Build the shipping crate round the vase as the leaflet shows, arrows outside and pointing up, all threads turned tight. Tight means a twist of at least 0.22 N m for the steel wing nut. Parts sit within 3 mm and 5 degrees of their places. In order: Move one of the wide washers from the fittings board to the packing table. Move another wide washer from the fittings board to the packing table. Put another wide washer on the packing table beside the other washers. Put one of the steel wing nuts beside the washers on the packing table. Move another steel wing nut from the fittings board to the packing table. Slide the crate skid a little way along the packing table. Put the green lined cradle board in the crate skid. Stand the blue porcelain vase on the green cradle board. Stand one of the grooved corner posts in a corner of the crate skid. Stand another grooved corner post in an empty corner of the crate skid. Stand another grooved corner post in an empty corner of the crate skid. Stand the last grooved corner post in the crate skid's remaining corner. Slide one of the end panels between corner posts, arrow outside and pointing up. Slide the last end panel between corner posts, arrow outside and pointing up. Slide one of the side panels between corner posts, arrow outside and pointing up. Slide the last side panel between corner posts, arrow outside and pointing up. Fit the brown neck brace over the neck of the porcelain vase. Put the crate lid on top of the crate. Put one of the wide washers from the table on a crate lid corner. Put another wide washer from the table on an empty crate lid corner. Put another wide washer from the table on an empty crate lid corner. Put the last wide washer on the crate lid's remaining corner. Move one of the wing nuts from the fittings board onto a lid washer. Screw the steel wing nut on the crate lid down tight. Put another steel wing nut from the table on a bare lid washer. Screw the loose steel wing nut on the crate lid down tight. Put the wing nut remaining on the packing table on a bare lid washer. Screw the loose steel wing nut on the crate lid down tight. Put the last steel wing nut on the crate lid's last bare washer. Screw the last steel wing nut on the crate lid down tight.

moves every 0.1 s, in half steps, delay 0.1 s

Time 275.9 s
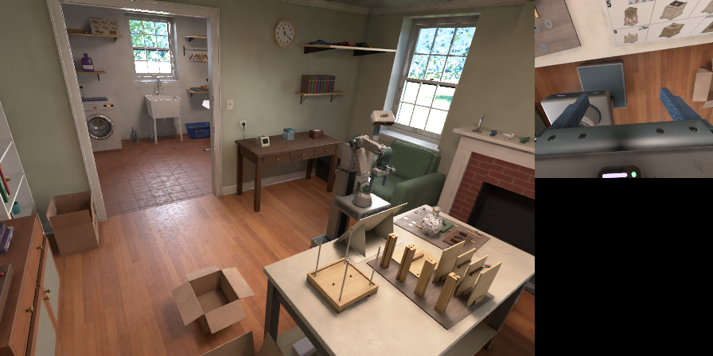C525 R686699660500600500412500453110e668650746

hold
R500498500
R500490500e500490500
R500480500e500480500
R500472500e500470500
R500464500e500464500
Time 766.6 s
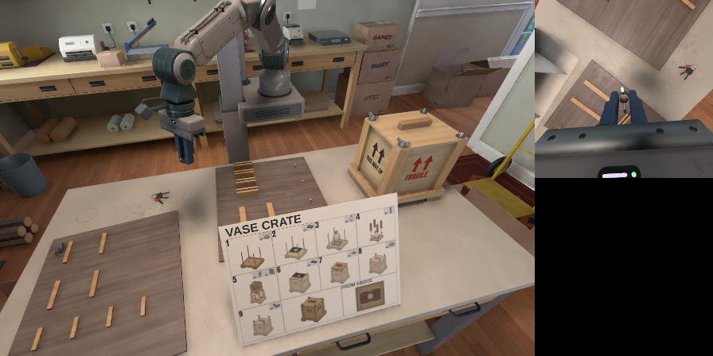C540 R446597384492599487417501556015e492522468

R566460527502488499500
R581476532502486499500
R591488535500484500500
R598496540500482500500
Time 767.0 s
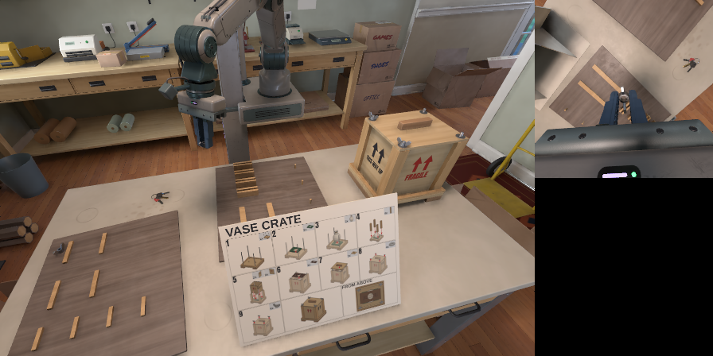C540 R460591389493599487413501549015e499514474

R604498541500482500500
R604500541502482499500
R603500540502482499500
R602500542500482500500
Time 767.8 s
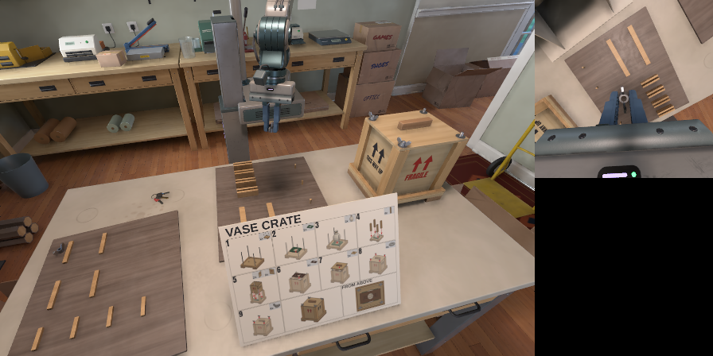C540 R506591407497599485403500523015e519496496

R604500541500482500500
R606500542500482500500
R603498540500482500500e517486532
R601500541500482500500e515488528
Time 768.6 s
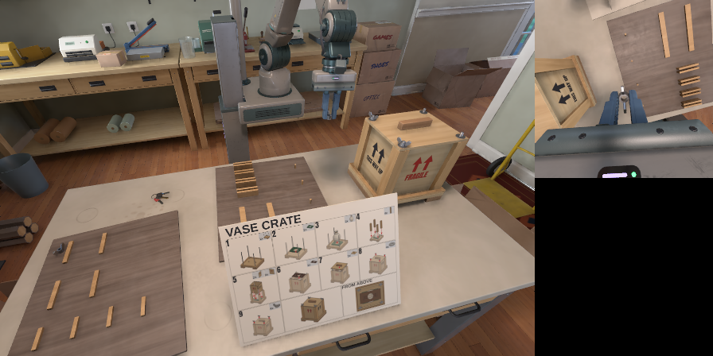C540 R547591423500599485400500499015e527492508

R605500543500482500500
R604500541500480500500
R603500540500482500500
R603498540500482500500
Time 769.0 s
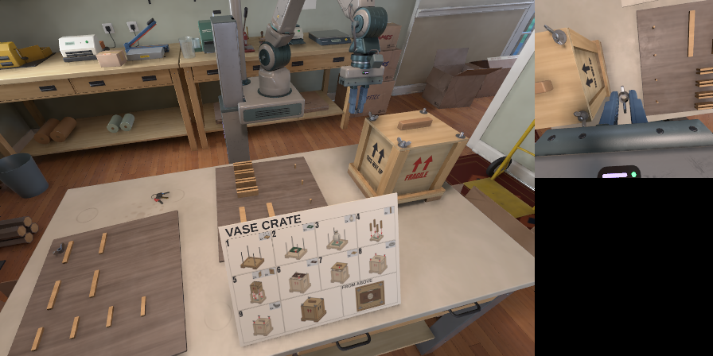C540 R569591432502599485401500485015e533492511

R604498541499482498500
R604500541499482498500
R601500541500482500500
R604500541500482500500
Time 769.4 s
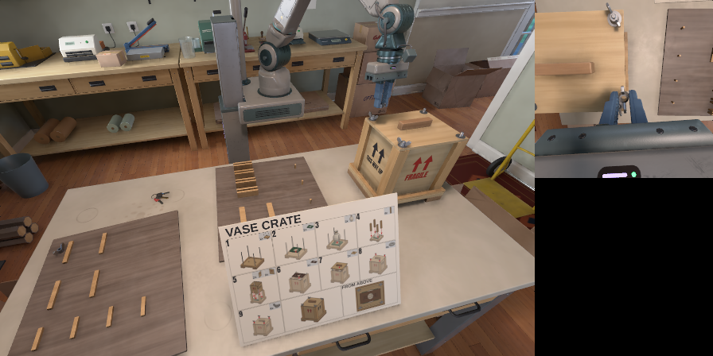C540 R591590440504599485404500472015e540494513

R604500541502482499500
R604500541502482499500
R601500541500482500500
R601500541499482498500
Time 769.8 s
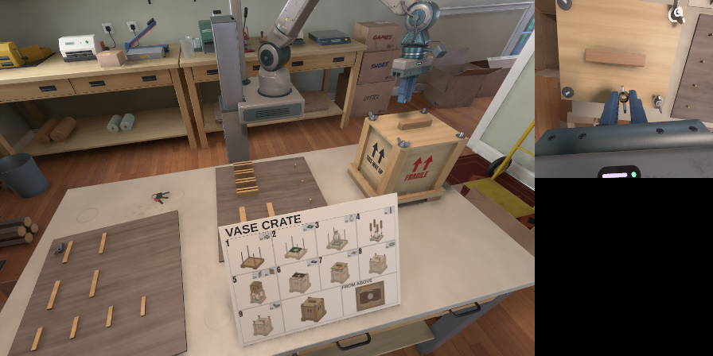C540 R613590448506599487408500460015e549498514

R601502541499482498500
R592508537500484500500e543534494
R577514529500486500500
R550516520499490498500
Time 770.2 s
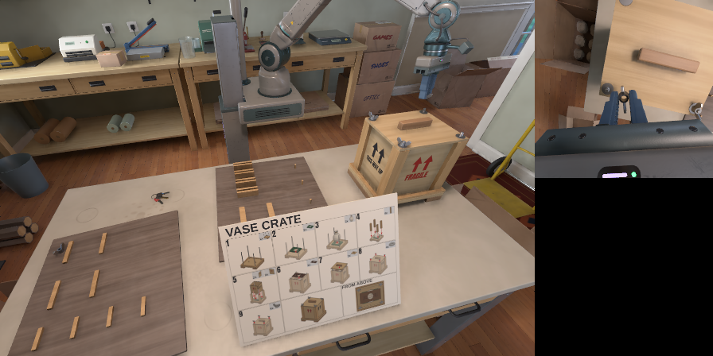C540 R633592456507599487414500449015e559505513

R526514512499494498500
R510508505
hold
hold
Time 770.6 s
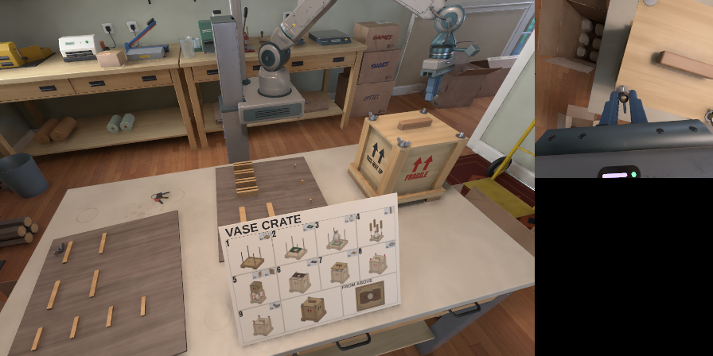C540 R639594459509599487416500446015e564508513

hold
R498510504
R497522507
R496534509
R499536510
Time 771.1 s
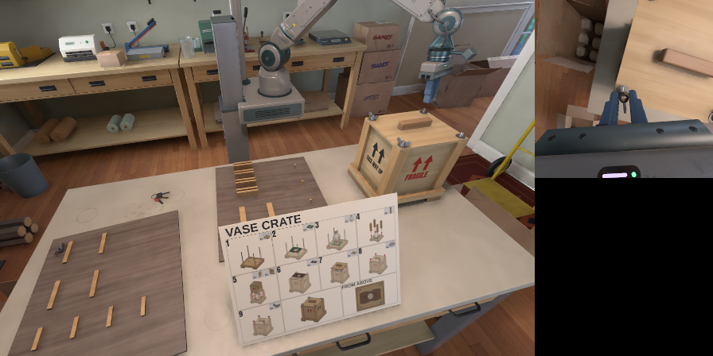C540 R638597459509599487416500446015e564508513

R500532507
R499522503
R498514501
R500508500
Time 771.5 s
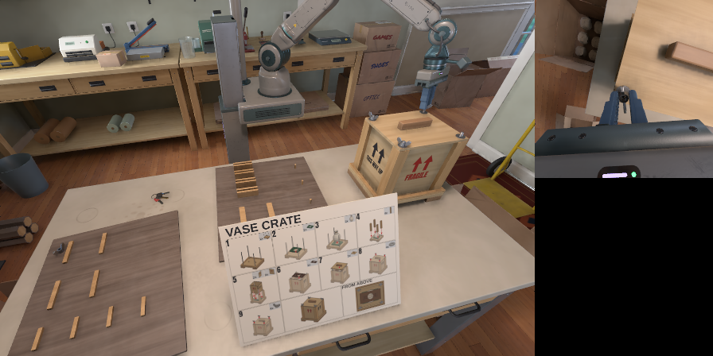C540 R638603461509599487416500446015e565509513

hold
R500506500
hold
hold
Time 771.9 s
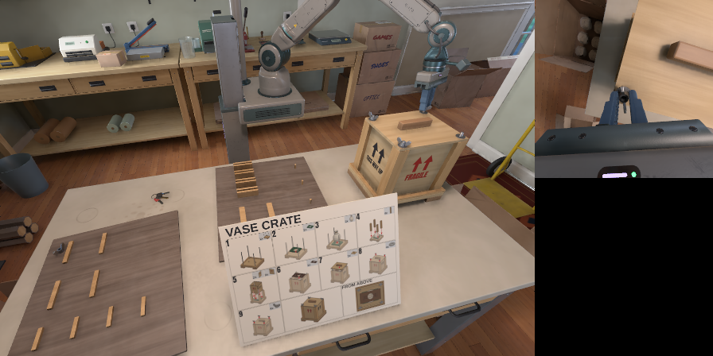C540 R638604461509599487416500446015e565510513

R498502501
R498504501500500500533
R500504500
hold
R500500500
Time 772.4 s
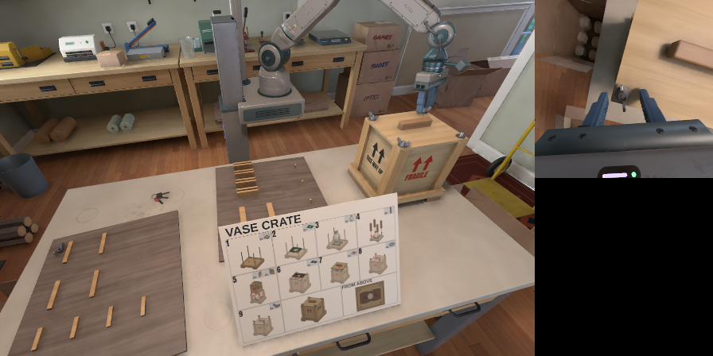C540 R638605461509599487416500446048e566510513

R500500500501500502500
R500496500508500505500
R500494500514500510500
R501492497517500513500
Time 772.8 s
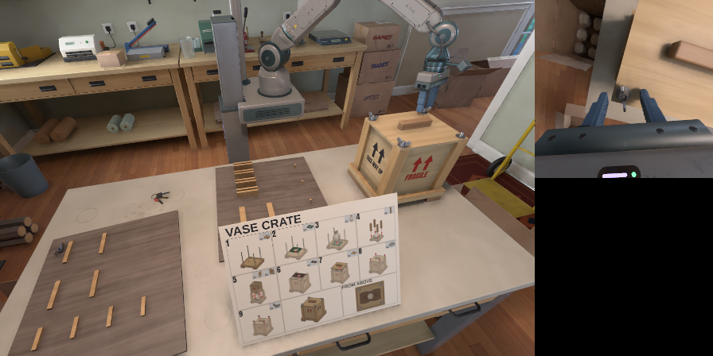C540 R638604461506599491416500446048e566511512

R502492503516500511500
R502496529510496505500
R506498551504492502500
R522498554500490500500
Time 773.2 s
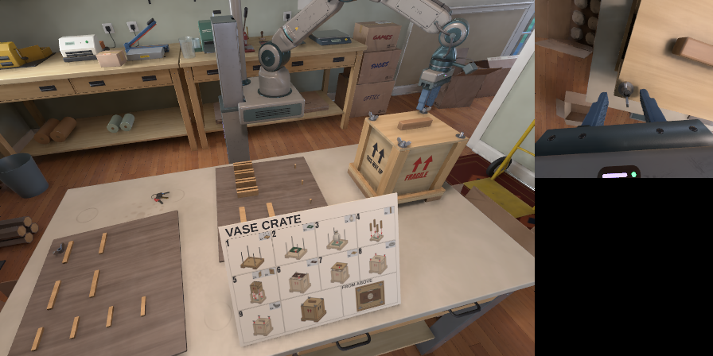C540 R639603466500600500418500443048e568514510

R541500538500490500500
R547502508500490500500
R545502486500490500500
R532500464500490500500
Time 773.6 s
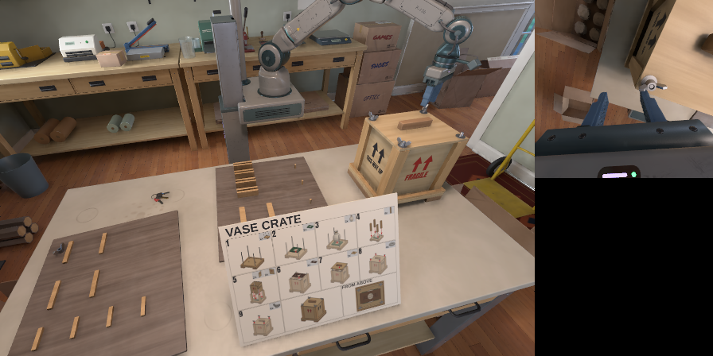C540 R646603469500600500421500438049e572517511

R516500450499488498500
R486502455499488498500
R458502470500490500500
R445500495500490500500
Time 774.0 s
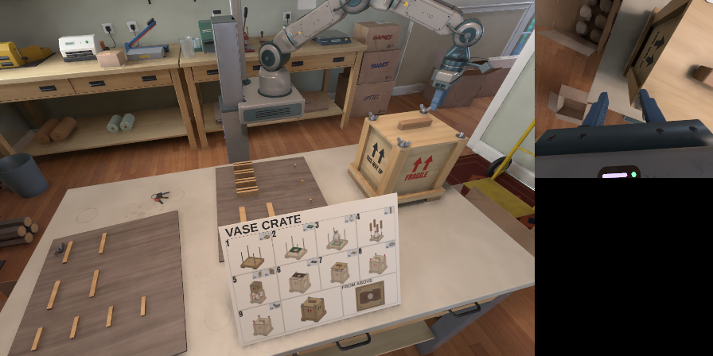C540 R647603461500600500427500432048e574523506

R448500516500490500500
R463500539498490501500
R480500555499490503500
R512498549501490502500
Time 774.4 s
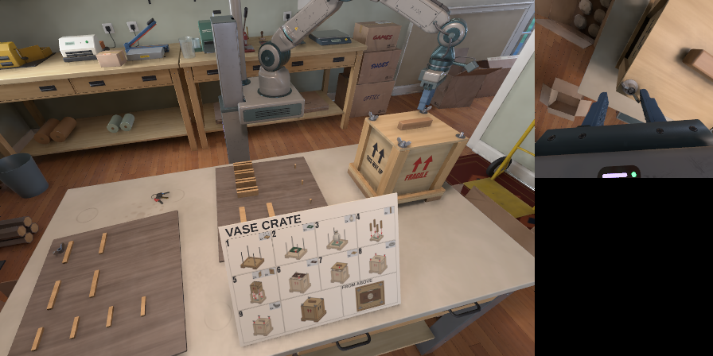C540 R638604466501600499432500427049e567514508

R539500532501490502500
R552500508500490500500
R548500486500490500500
R533500463499490498500
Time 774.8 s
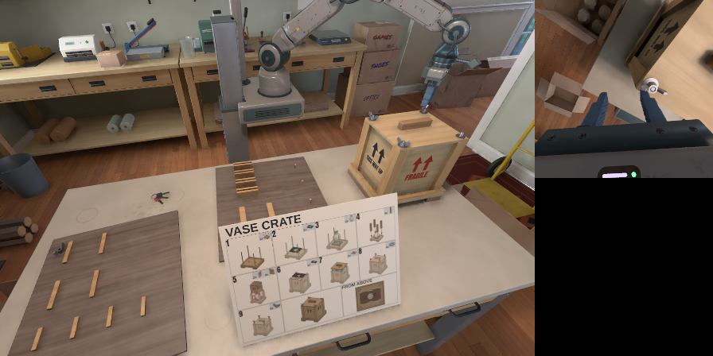C540 R645603470499600500437499423049e570516511

R512502448499488498500
R481502455500488500500
R457500473500490500500
R446500496500490500500
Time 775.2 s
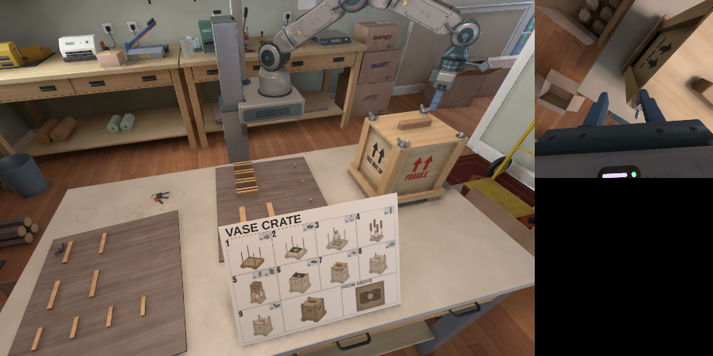C540 R646604463500600500443500418048e573521506

R447500517500490500500
R461500539500490500500
R482500554500490500500
R515500547500490500500
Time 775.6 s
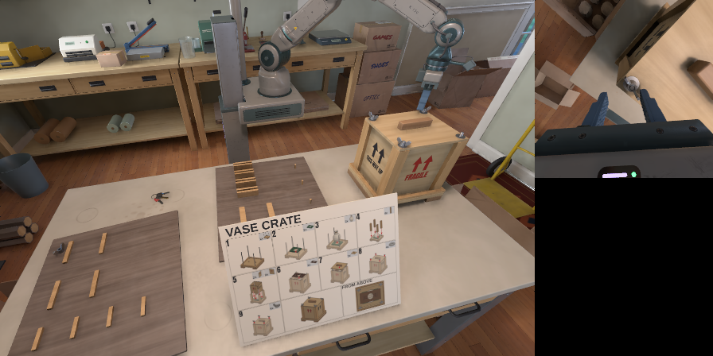C540 R636604468501600500450500413049e565511509

R542500530500490500500
R554500507501490502500
R549500484500490500500
R532500461499490498500
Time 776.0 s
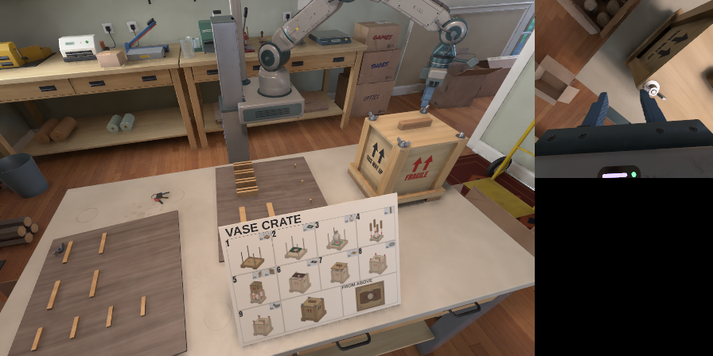C540 R644604471499600500456500410048e569515510

R509500450500488500500
R476500458500488500500
R454500472499490498500
R444500497499490498500
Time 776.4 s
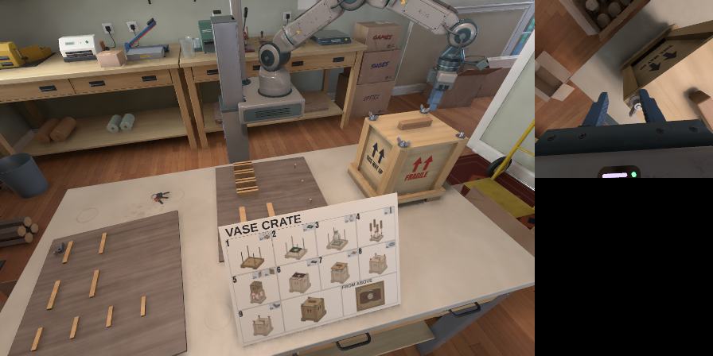C540 R644604463500600500463500407048e571520505

R447500517500490500500e460456504
R462500538501490502500
R489500550500490500500
R521500546500490500500
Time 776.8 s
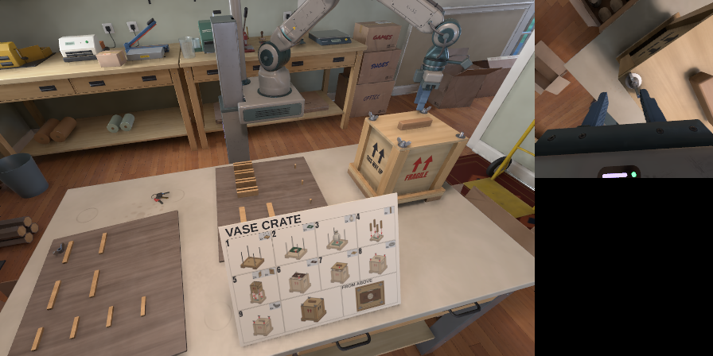C540 R635604469501600500471500404049e563510508

R542500530501490502500
R553500505501490502500
R550502485500490500500
R532502464499488498500
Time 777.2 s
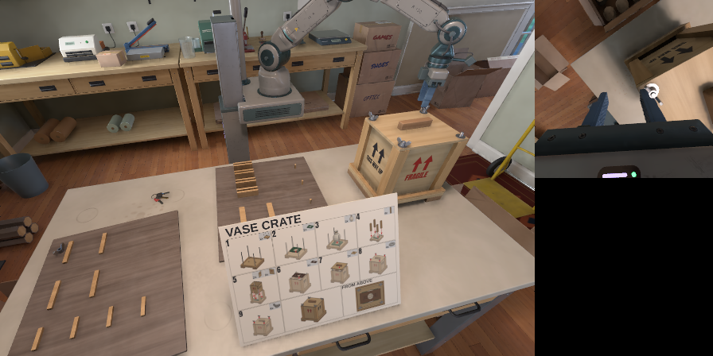C540 R642604471499600500477500403048e567514508

R501500450500488500500
R472500456500490500500
R454500475499490498500
R447500498
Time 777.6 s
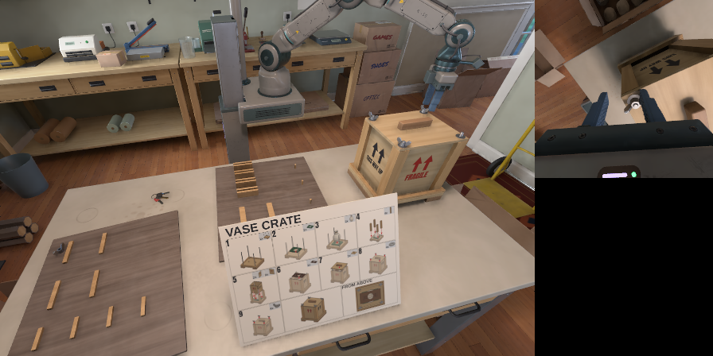C540 R642604464500600500485500401048e569518504

R453500511
R484502493
R518506472501500502460
R524508473501500502460
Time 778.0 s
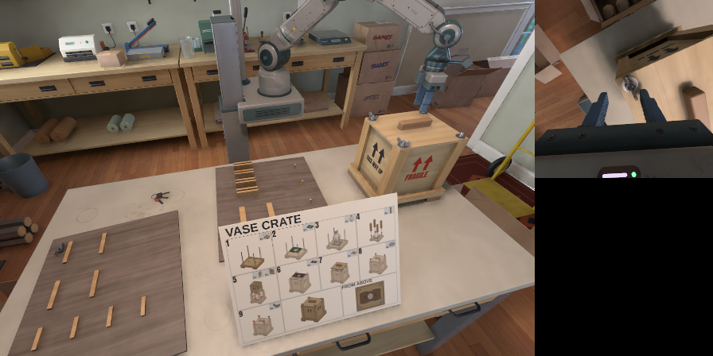C540 R637605462500600500486500401040e565515503

R511506491500500500460
hold
hold
hold
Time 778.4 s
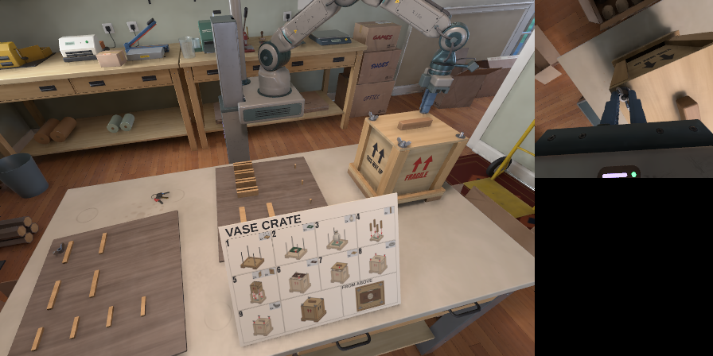C540 R638605461500600500486500401014e566516502

hold
R502500499500544500500
R502500499499588498500
R502500499499606498500
R501500497499608498500
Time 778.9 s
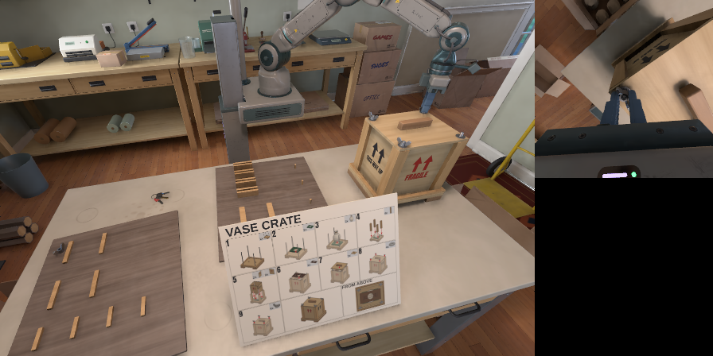C540 R638606461500600500449500414014e568516505

R501500497499608498500
R501500497499608498500
R501500497499608498500
R501500497499610498500
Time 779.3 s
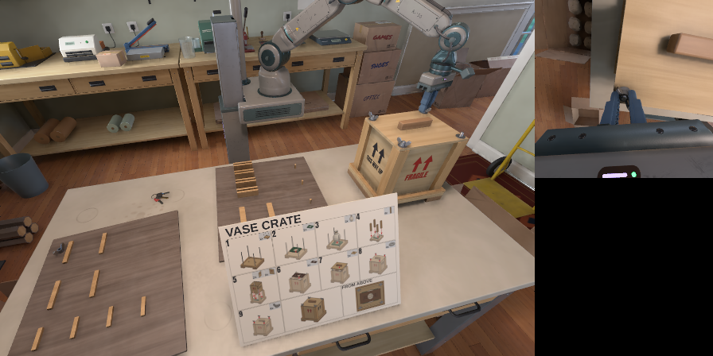C540 R638606461500600501403500474014e571517510

R501500497499610498500
R499500498499602498500
R499500498499566498500
R499500498498528501500
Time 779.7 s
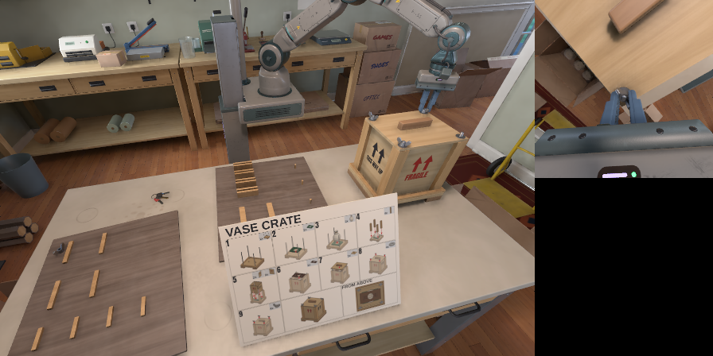C540 R638606461500600500408500538014e573517513

hold
hold
R499500498500504500520
hold
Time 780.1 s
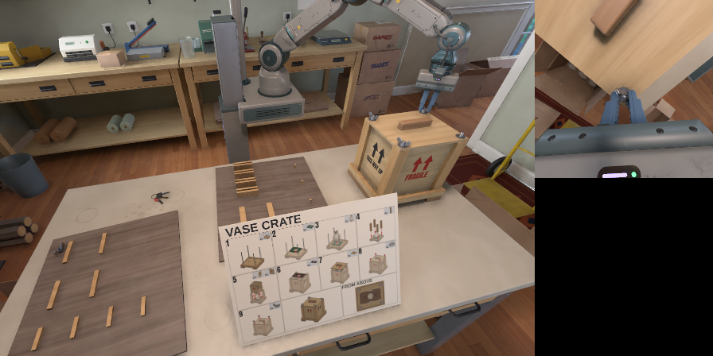C540 R638606461500600500412500548014e574518514

hold
hold
R501498502
R501486502
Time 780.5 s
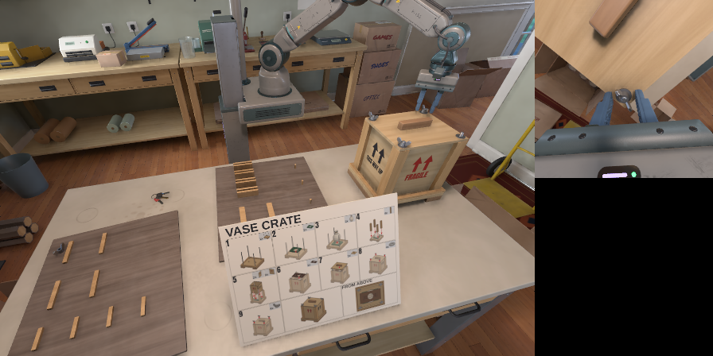C540 R638606460500600500413500550034e574518514

R499474503
R488458507
R473450517
R451456531e451444524
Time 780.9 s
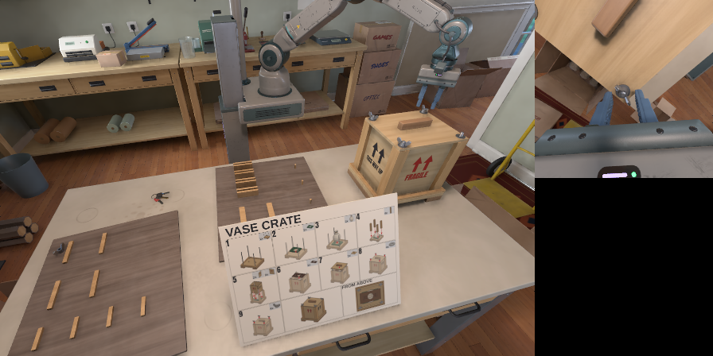C540 R637601461500600500413500550034e572515515

R430472543500500500488
R416486550
R409492555
R407498556
